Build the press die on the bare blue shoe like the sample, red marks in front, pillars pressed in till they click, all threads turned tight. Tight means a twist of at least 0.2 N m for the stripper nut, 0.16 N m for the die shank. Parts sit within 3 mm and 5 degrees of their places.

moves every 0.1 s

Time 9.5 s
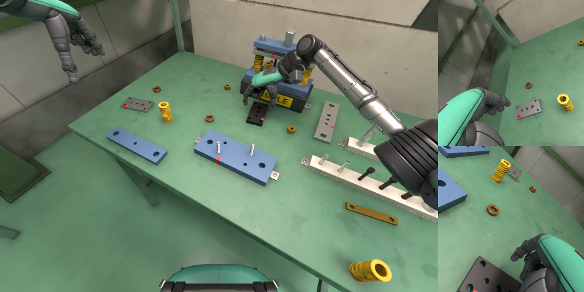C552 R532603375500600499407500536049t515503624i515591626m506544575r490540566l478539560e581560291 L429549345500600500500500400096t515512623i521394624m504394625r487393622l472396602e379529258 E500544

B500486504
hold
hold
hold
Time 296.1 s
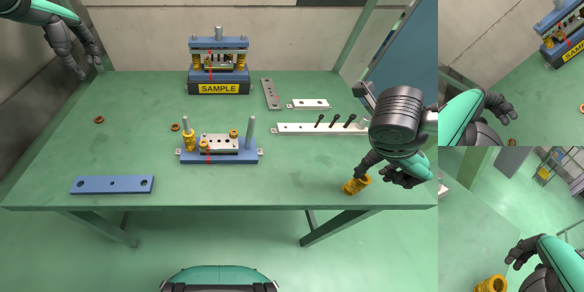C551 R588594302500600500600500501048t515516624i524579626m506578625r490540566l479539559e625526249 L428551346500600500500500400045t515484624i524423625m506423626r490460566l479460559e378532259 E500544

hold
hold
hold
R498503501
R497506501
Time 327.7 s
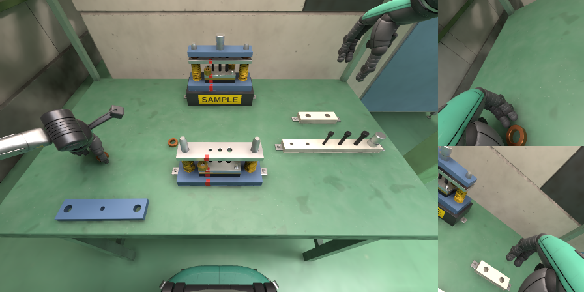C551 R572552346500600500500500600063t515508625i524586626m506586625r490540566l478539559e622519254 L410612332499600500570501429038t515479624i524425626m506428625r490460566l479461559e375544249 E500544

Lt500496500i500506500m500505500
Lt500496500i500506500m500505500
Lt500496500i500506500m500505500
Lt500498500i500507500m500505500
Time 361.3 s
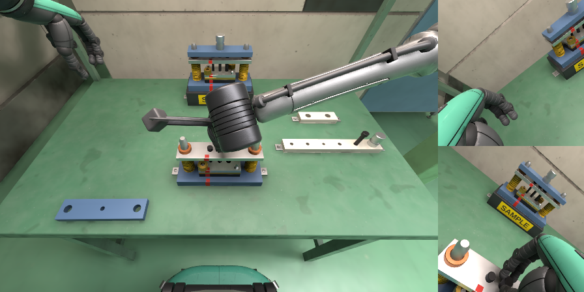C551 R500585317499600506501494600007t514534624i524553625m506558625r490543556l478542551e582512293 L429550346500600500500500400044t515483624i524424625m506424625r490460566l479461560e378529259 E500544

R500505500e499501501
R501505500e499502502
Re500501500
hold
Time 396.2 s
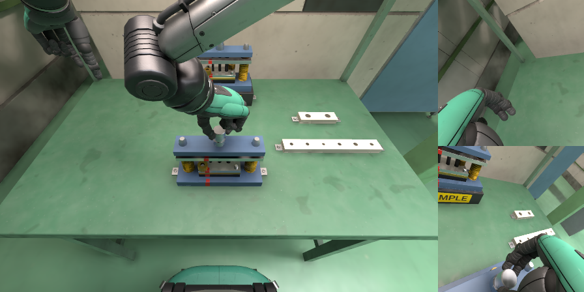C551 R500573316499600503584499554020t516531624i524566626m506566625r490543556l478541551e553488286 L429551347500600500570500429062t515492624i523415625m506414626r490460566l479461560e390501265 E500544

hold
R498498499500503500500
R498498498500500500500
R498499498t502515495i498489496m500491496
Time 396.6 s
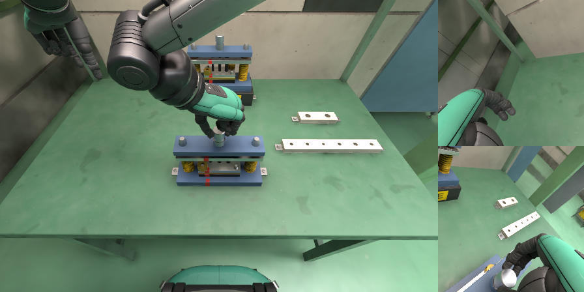C551 R500573316500600503591499541020t517531624i524567626m506566625r490543556l478541551e550489286 L429551347500600500570500429062t515492624i523415625m506414626r490460566l479461560e389501265 E500544

R498499499500494499500t500506499i499495499m500496499
R498499499500487500500t499500500i500500501m500501500
R499499500500471500500t500499500i500501500m500501500e517492494
R500499501500454499500t500498500i500501500m500501500
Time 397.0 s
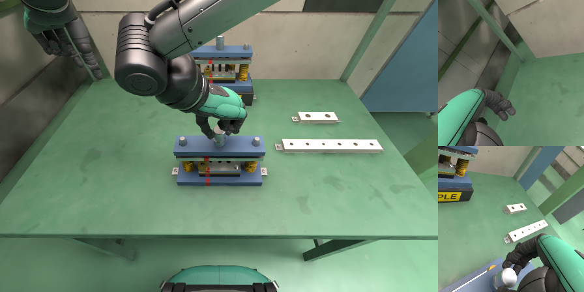C551 R500573316499600503581499559023t517530624i525569626m506568626r490543556l478541551e554488286 L429551347500600500570500429062t515492624i523415625m506414626r490460566l479461560e390501265 E500544

R501499501501444499500t500497500i500501499m500501500
R501499501501442500500t500495500i500504500m500503500e552498490
R501499501500442500500t499494500i499502500m500503500r500499502l501498503
R501499500501442499500i499500500r500498506l500498505e557512488
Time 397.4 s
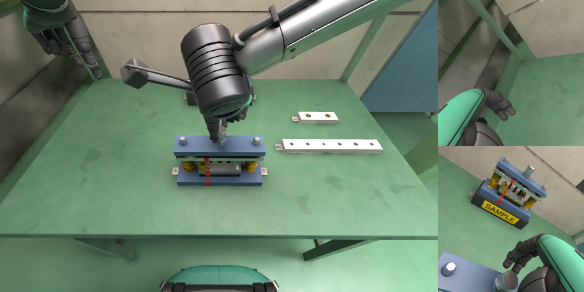C551 R500573317498600501510500599031t517525625i524572626m506571626r490543556l478541551e575487282 L429551347500600500570500429062t515492624i523415625m506414626r490460566l479461560e390501265 E500544

R502500500501446499500t499498500m500499500r500498504l500499504
R502500501501450500500r500498506l500500502e544519488
R502500501500454500500t499500500r500499505l501500502
R502500501500459500500
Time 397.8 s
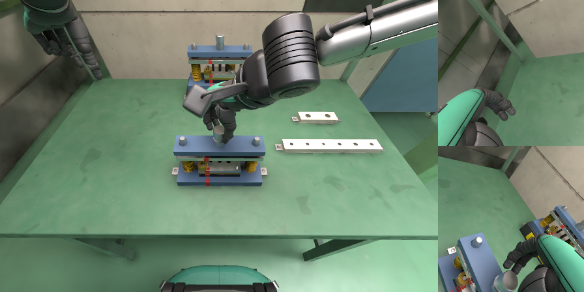C551 R500573316498600499439500579032t516523625i524571626m506570626r490540563l478540556e594495277 L429551347500600500570500429062t515492624i523415625m506414626r490460566l479461560e390501265 E500544

R501500501500462500500r500500502l500500502
R500500502500463500500r500500501l500500502e518537508
R501500502500462500500r500500501e515552514
R503501501500460499500
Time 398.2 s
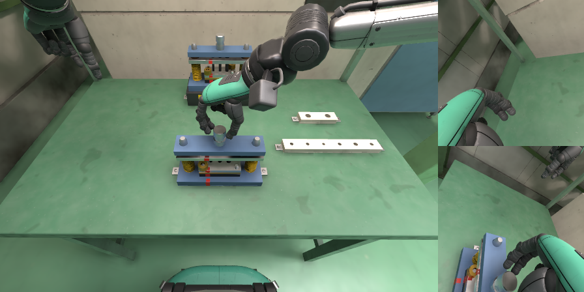C551 R500573317499600498406500535032t515523625i524571626m506570626r490540566l478539558e601510280 L429551347500600500570500429062t515492624i523415625m506414626r490460566l479461560e390501265 E500544

R502501501500456499500l500500501
R500500500500450500500
R499501499500446500500
R499501500500443500500e462516526
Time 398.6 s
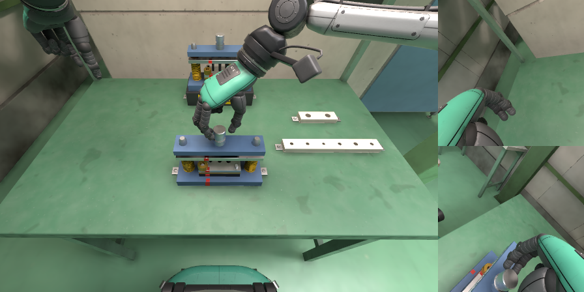C551 R500573317501600498406500465032t515523625i524571626m506570626r490540566l478539559e595523289 L429551347500600500570500429062t515492624i523415625m506414626r490460566l479461560e390501265 E500544

R499500500500442500500
R499500500500442499500e448504523
R499500499500442499500
R499500499501442499500e449498513
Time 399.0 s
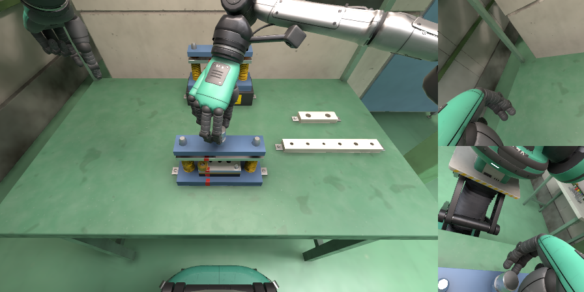C552 R500573317501600498465499406032t515523625i524571626m506570626r490540566l478539559e575526298 L429551347500600500570500429062t515492624i523415625m506414626r490460566l479461560e390501265 E500544

R499500500501442499500e452493508
R499499500501442498500e455476502
R499500500501451498500e466470497
R500499500502473498500
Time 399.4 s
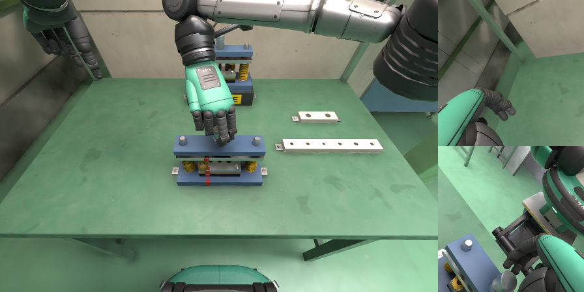C551 R500573317502600499543499410032t515523624i524571626m506570626r490540566l478539559e557519299 L429551347500600500570500429062t515492624i523415625m506414626r490460566l479461560e390501265 E500544

R501499500501491499500
hold
hold
hold
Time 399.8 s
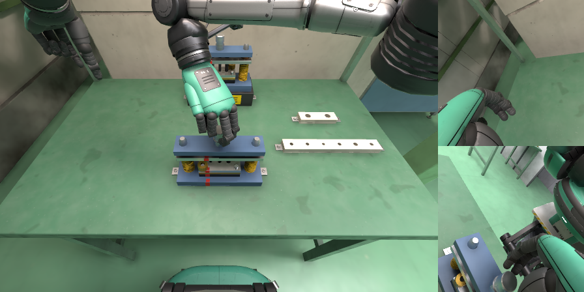C551 R500573317502600500550499413032t515523625i524571626m506570626r490540566l478539559e555518299 L429551347500600500570500429062t515492624i523415625m506414626r490460566l479461560e390501265 E500544

R500500500501501499500t500502500i500497500m500497500
R500500500501503500500t500505500i500494500m500494500
R500500500500505500500t500505500i500494500m500494500
R501500500500511500500t500505500i500493500m500494500
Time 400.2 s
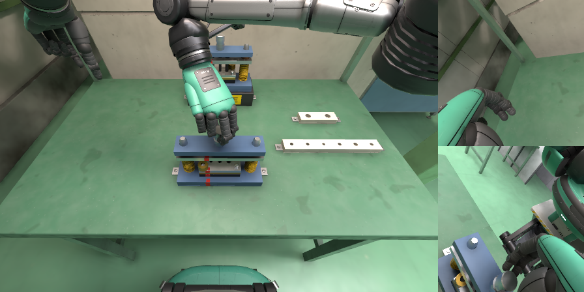C551 R500573317503600500547499411024t515526625i524566626m506565626r490540566l478539559e556518300 L429551347500600500570500429062t515492624i523415625m506414626r490460566l479461560e390501265 E500544

R501500500500529500500t500500499i500493500e516499499
R501500500500547501500t500505499i500497499m500497499
R501500501500556501500t502514497i499495498m500493497r500500498l501500499e542498494
R501500501500559501500t503522494i498492497m500490495r500500497l501500497
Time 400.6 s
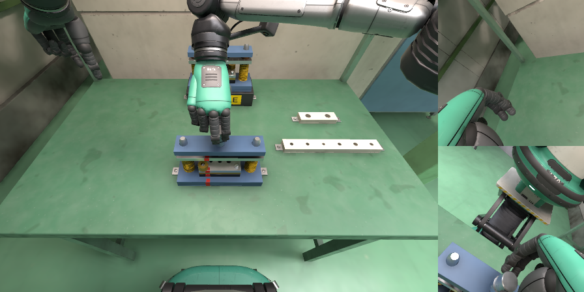C551 R500573317502600499489500401021t514527624i524563626m506564626r490540566l478539559e567518298 L429551347500600500570500429062t515492624i523415625m506414626r490460566l479461560e390501265 E500544

R501499501500559501500t504523493i498490497m500488495e551496486
R501499501501558501500t504521493i498490496m499488494r500500497l501500497e552492480
R502499501501558501500i498489496r500500497e549487476
R502499501501559501500l500500498e544481471
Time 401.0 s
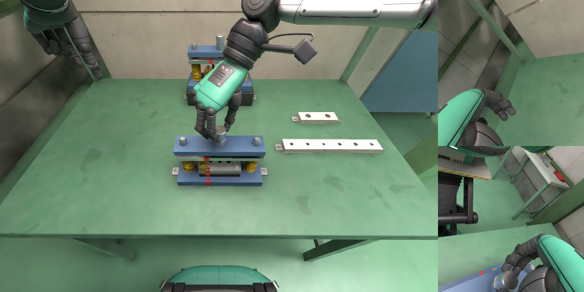C551 R500574317502600499418501443020t515529624i524564625m506565626r490540562l479540555e588515291 L429551347500600500570500429062t515492624i523415625m506414626r490460566l479461560e390501265 E500544

R501498501501558502500r500500497l500500498
R501498500501555502500e521463469
R500498500501549502500t502519494r500501497l500501498
R499497500501543501500e485443473
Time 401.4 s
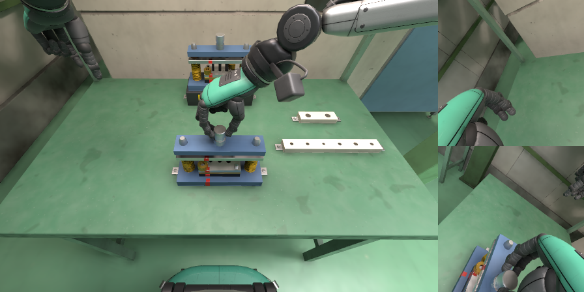C551 R500574317500600499401500512020t516529624i524564626m506564626r490540559l479540553e596500279 L429551347500600500570500429062t515492624i523415625m506414626r490460566l479461560e390501265 E500544

R498497499501538501500e462432470
R498497499500530501500m500488495r499501499l500501499
R498497499500522501500
R499497499500518501500e455464475
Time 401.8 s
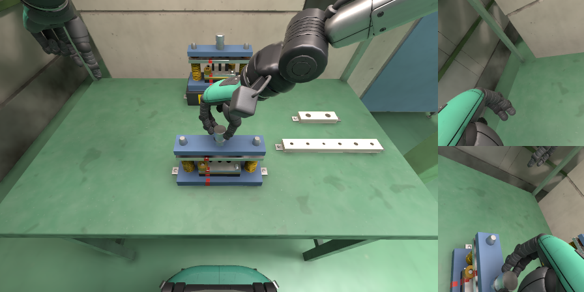C552 R500574317498600499421499561020t515528624i524563625m506564625r490541557l478541552e579476267 L429551347500600500570500429062t515492624i523415625m506414626r490460566l479461560e390501265 E500544

R499497499500517500500t502521493r500501499l500501499e465476481
R499498499500517500500e476486487
R499498499501518500500e489494494
R499498499501521500500e503502503
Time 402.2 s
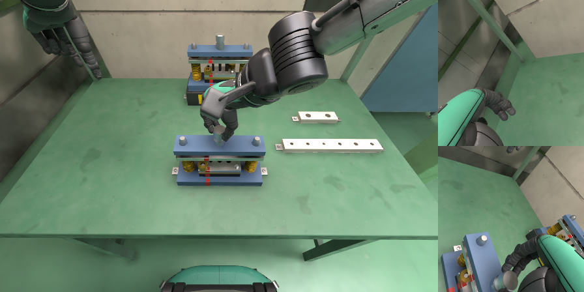C552 R501574317499600500436499577020t515529624i524563625m506564626r490542556l478542551e568469262 L429551347500600500570500429062t515492624i523415625m506414626r490460566l479461560e390501265 E500544

R499498499500534501500e512512517
R499498499500547502500e508520528
R499497500500555501500e497526537
R499497499500558501500e481526537
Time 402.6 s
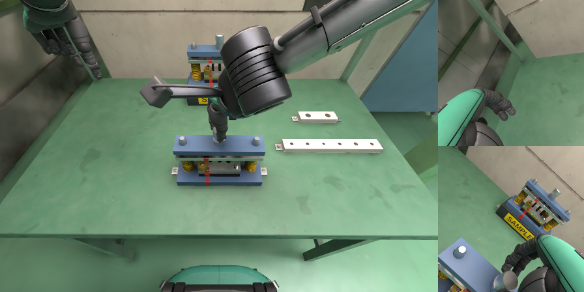C552 R500574317498600502495498600020t514529624i524563625m506564626r490542556l478542551e570476272 L429551347500600500570500429062t515492624i523415625m506414626r490460566l479461560e389501265 E500544

R499498499500559501500e474530538
R500498498499559500500e467527531
R500498498499558500500
R499498498499556500500
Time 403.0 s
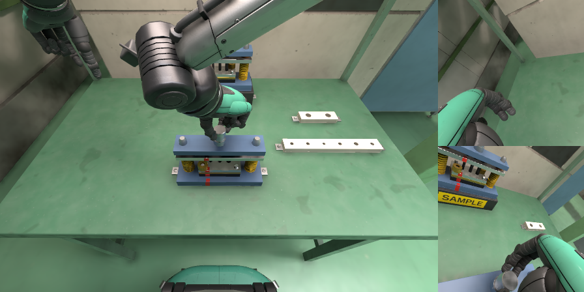C552 R500573317499600503565498576020t515529624i524563625m506564626r490542556l478542551e556486284 L429551346500600500570500429062t515492624i523415625m506414626r490460566l479461560e390501264 E500544

R499498497499537500500
R499498497499515500500
hold
hold
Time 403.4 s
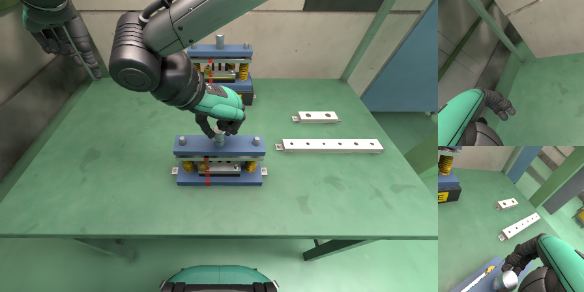C552 R500573317501600504591498541020t515529624i524563625m506564626r490542556l478542551e550489286 L429551347500600500570500429062t515492624i523415625m506414626r490460566l479461560e390501264 E500544

R500498498499494500500t503516495i498491497m500490496r500501500
R500498498499485500500t501506499i499496499m500496499
R500498498499468500500t499500500i500501500m500501500r500499500e520491494
R500498499500452499500t499499500m500501500r500499500
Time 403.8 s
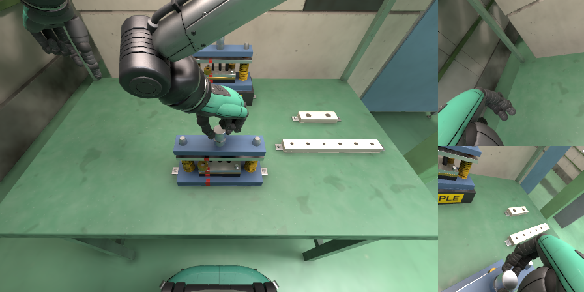C552 R500573317500600503578498562022t516528624i524565626m506565626r490543556l478542551e555488285 L429551347500600500570500429062t515492624i523415625m506414626r490460566l479461560e390501265 E500544

R500498499500444499500t499498500i500501500m500502500e545493490
R500499499500442499500t499498500i500502500m500502500
R501499499500442499500t499495500i500506500m500505500r500500501l500500501e558507489
R502500500500443499500t500497500i500505500m500504499r500500503l500498503
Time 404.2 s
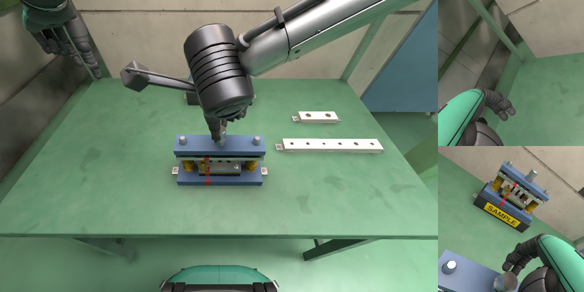C552 R500573317499600502505498600028t515525624i524568626m506569626r490542556l478542551e576487281 L429551347500600500570500429062t515492624i523415625m506414626r490460566l479461560e390501265 E500544

R502500500500447500500m500502499r500499504l501498505e552517487
R502501499499450500500r500499507l500499503
R502500500500455500500l501498503
R502500501500460500500i500499500r500499504l501498503
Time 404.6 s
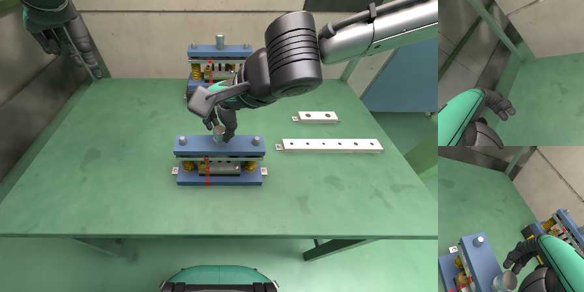C551 R500573316499600501436499577033t515523624i524571626m506571625r490541563l478540556e594495277 L429551347500600500570500429062t515492624i523415625m506414626r490460566l479461560e390501265 E500544

R501501501500464500500r500500502
R501500502500464500500r500500502e518540509
R501500501499462499500l500500501e517556515
R502501501499461499500e507559517
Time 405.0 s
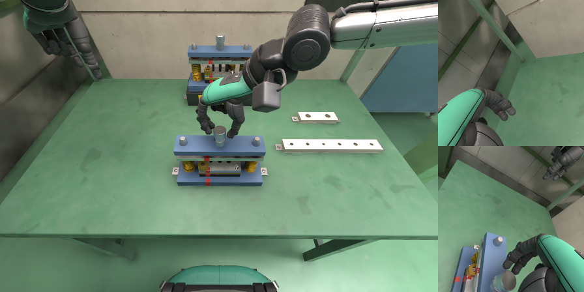C551 R500573317499600500408499539032t515523624i524570626m506571625r490540566l479538558e602511280 L429551347500600500570500429062t515492624i523415625m506414626r490460566l479461560e390501265 E500544

R502502501500456499500l500501501e495553519
R501502501500449499500
R500501500499444500500
R499499500499442500500
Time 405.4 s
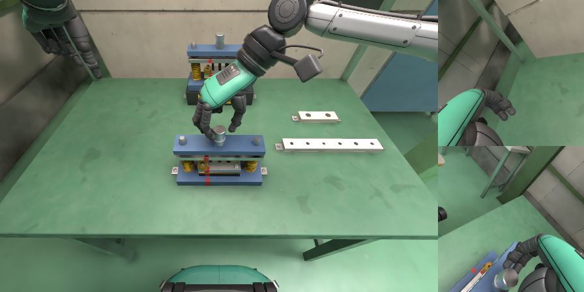C552 R501573317500600498408500462032t515523624i524570626m506571625r490540566l479539559e594528289 L429551346500600500570500429062t515492624i523415625m506414626r490460566l479461560e390501265 E500544

R499500499500441499500e451506525
R499501499500442499500e447496522
R499500499500442499500e447492517
R499500500501442499500e448492513
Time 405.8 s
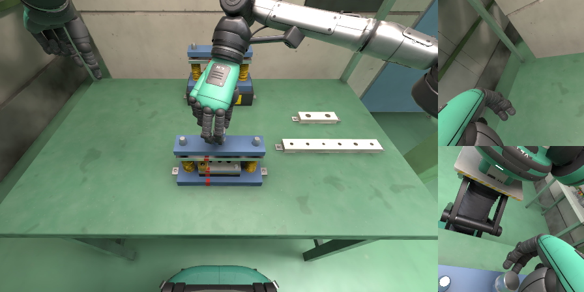C551 R500573317501600498469498405032t515523624i524570626m506571625r490540566l479539559e574529298 L429551347500600500570500429062t515492624i523415625m506414626r490460566l479461560e390501265 E500544

R498500500501442499500e451480507
R498500500502442498500e455466501
R500498500502454498500e468470498
R501498500501477498500
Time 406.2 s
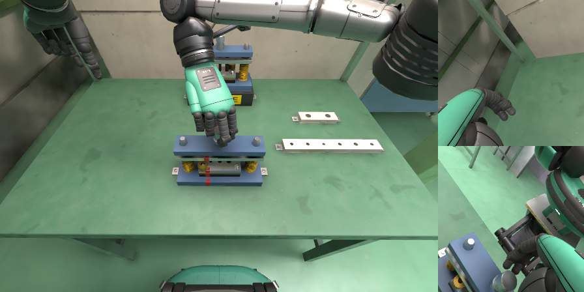C551 R500573317502600500545499411032t515523624i524570626m506571625r490540566l479539559e557519300 L429551347500600500570500429062t515492624i523415625m506414626r490460566l479461560e390501265 E500544

hold
hold
hold
hold
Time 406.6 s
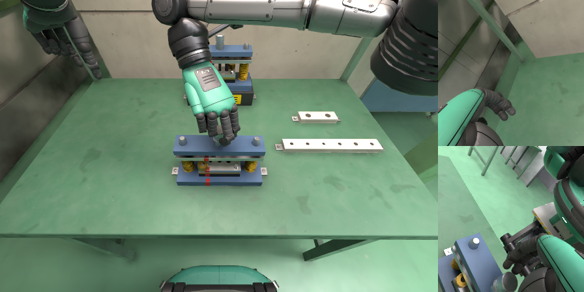C552 R500573317503600500550499413032t515523624i524570626m506571625r490540566l479539559e556518299 L429551347500600500570500429062t515492624i523415625m506414626r490460566l479461560e390501265 E500544

hold
R500500499
hold
hold
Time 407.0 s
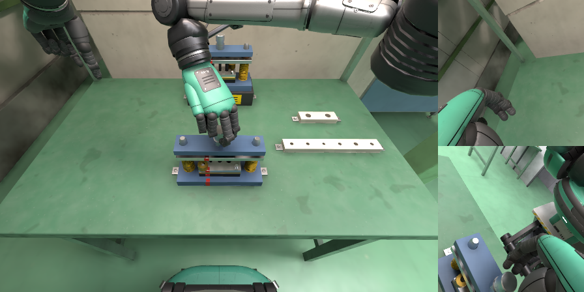C551 R500573317503600500550499413032t515523624i524570626m506571625r490540566l479539559e556518299 L429551347500600500570500429062t515492624i523415625m506414626r490460566l479461560e390501265 E500544

R500500500
hold
Rt500503500i500496500m500497500
R500500500500501500500t500505500i500493500m500495500
R500500500500502500500t500505500
R500500500500505500500t501500500i500493500m500495500
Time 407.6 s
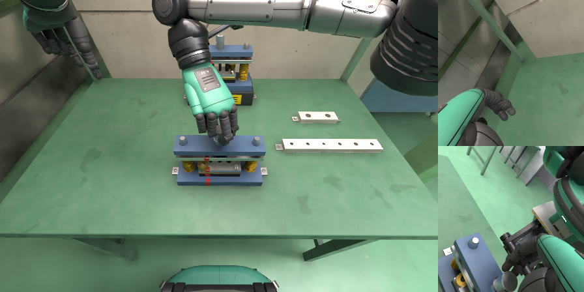C551 R500573317503600500549499413025t515526625i524564626m506567625r490540566l479539559e556519299 L429551347500600500570500429062t515492624i523415625m506414626r490460566l479461560e390501265 E500544

R500499499500511500500t500499500i499493500m500495500
R501500499500529501500i499498499m500495500e517498499
R501500500500547501500t500502500i499497499m500499500
R501500501500556500500t501511498i499493498m500498499r500500499e540500495
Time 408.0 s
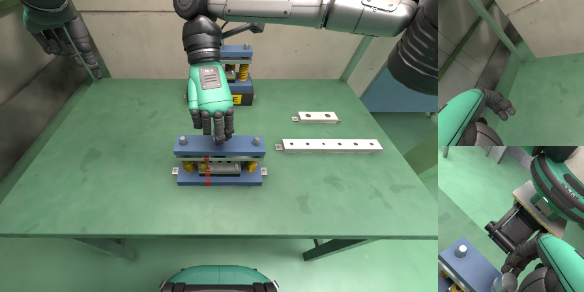C551 R500573317503600500510499401024t515524625i524562626m506564626r490540566l479539559e563519299 L429551347500600500570500429062t515492624i523415625m506414626r490460566l479461560e390501265 E500544

R500500502500558500500t502519495i499489497m500493496r500500497l500500497
R500499502500559501500t503523493i498487496m500489495l501500497e550495486
R500499501500559502500t503521493r500500497
R501499501500559501500m499488495r500500497l501501498e550489476
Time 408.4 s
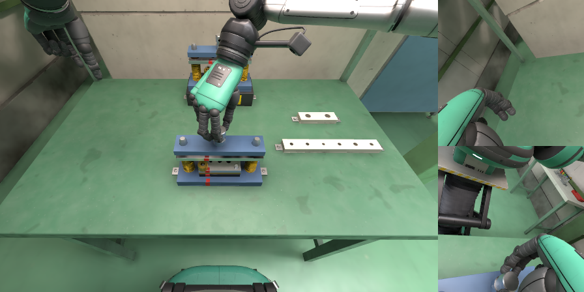C551 R500574317502600498432499427019t514528624i525561626m506564625r490540563l479539556e583518294 L429551347500600500570500429062t515492624i523415625m506414626r490460566l479461560e390501265 E500544

R501499502500558501500t503520494r500500497l500500498e543482472
R501499502501557501500i497487495r500500497l500500498
R501498501501556501500r500500497l500500498e523466470
R501498501501549502500e507455472
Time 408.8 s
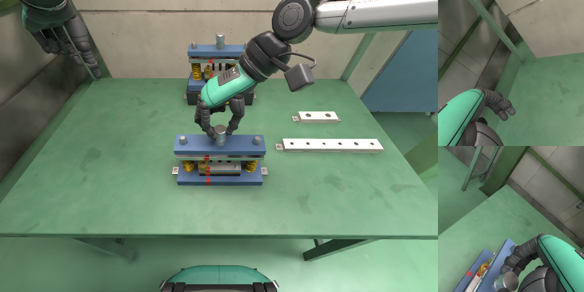C551 R500573317500600497400500502019t515528624i525561626m506564625r490540560l479540554e597507282 L429551347500600500570500429062t515492624i523415625m506414626r490460566l479461560e390501265 E500544

R500498501501542502500r500501497l500501498
R499498500500538501500e470437474
R499498500500530500500
R499498499500522500500t502515496i497490497m500491497r499501499l500501499
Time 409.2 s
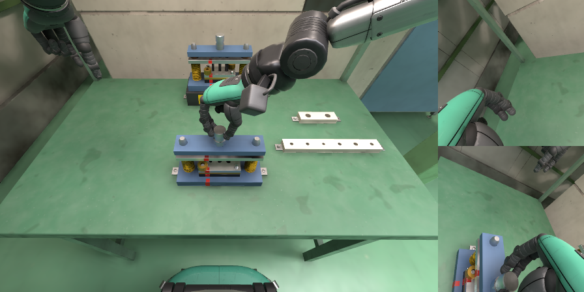C551 R500574317497600498416499555019t515528624i525560626m505563625r490541557l479541552e587483272 L429551347500600500570500429062t515492624i523415625m506414626r490460566l479461560e390501265 E500544

R499497499500519500500t502514496m500492497
R500498499500518500500t503515496m500491496r499501499l500501499e457468476
R500498499500518500500t503518495i498489496m500490495r500502499e472482484
R500498499500518500500t502514496i498490497m500492496e490494494
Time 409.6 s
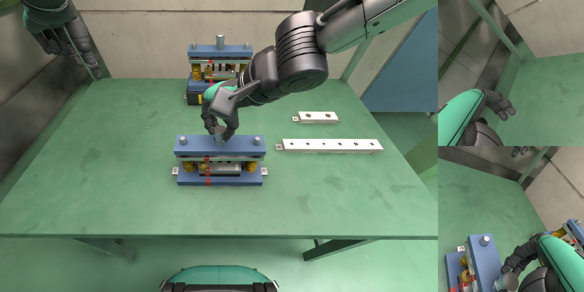C552 R501574317497600499431499573020t514528624i524561626m505564626r490542556l478542551e570470263 L429551347500600500570500429062t515492624i523415625m506414626r490460566l479461560e390501265 E500544

R500498499500522501500t503517495i498489496m500490496e505504505
R500498499500535501500t503519494i497488496m500489495e513515518
R500498499500548501500t504521494m500488495e508522530
R500498499500556501500e496528539
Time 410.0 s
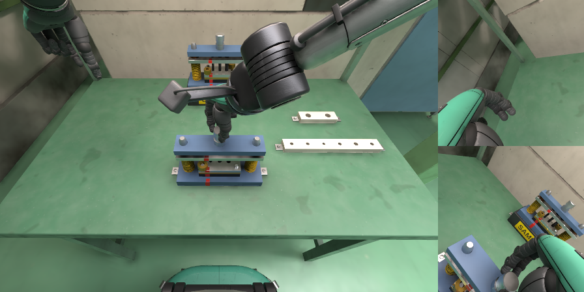C551 R500574317497600501476498597019t514528624i524561626m505564625r490543556l478542551e572475269 L429551347500600500570500429062t515492624i523415625m506414626r490460566l479461560e389501265 E500544

R500498499499558501500e478524535
R500498499499559500500i498487495e470526534
R500498498498559500500e466528531
R500498497498559500500
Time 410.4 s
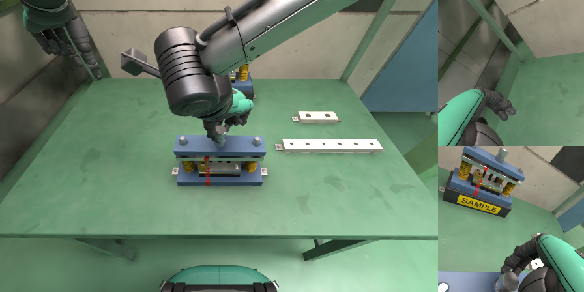C551 R500574317498600504558498582019t514528624i525560626m506564626r490543556l478542551e562486284 L429551347500600500570500429062t515492624i523415625m506414626r490460566l479461560e390501265 E500544

R500499497498555500500
R499498496499535500500
hold
hold
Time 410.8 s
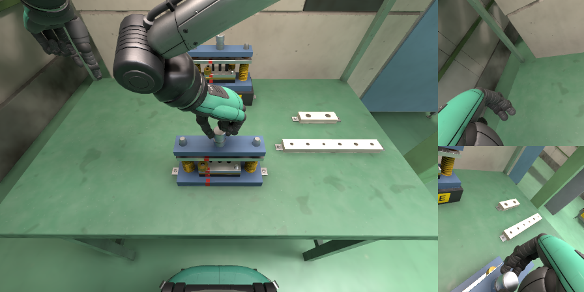C552 R500574317500600505591498542019t515528624i525561626m506564626r490543556l478542551e552490287 L429551347500600500570500429062t515492624i523415625m506414626r490460566l479461560e390501264 E500544

R500498497
Rt502515496i497490497m500491496
R499498497498495500500t500505499i499497499m500497499
R499498497499486500500t500499500i500501500m500501500
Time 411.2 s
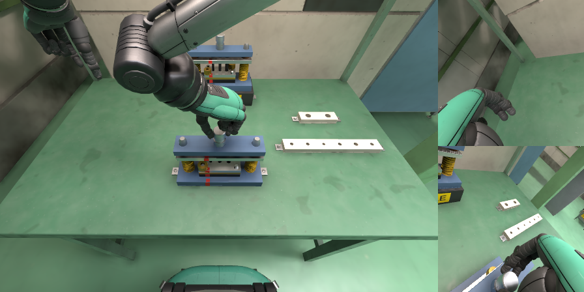C551 R500574317500600505590498543020t515528625i525561626m506564626r490543556l478542551e552490287 L429551347500600500570500429062t515492624i523415625m506414626r490460566l479461560e390501265 E500544

R500498498499468500500t500499500m500501500e520492494
R500498498499452499500t500498500i500501500m500501500
R501499498500444499500t500497500i500501500m500501500
R501499499500443500500t500495500i500506499m500505499r500499501l500499501e554500489
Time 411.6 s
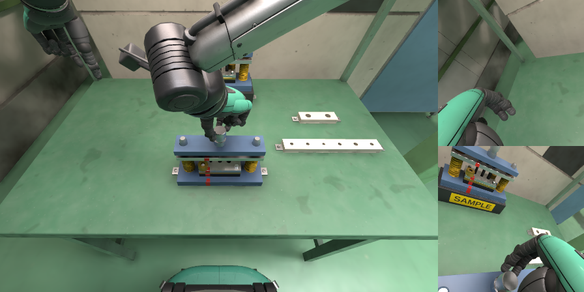C551 R500573317499600503556498583024t515526625i525564627m505567626r490543556l478542551e566488285 L429551347500600500570500429062t515492624i523415625m506414626r490460566l479461560e390501265 E500544

R501499499500443500500t500496500i499509499m500506499r500499502
R501500499501443500500t500499500i499507499m501503499r500498506l501498505e558514487
R502501500501446500500i499502500m501500500r500499504l501499504
R503500500500450500500r500499507l501498504
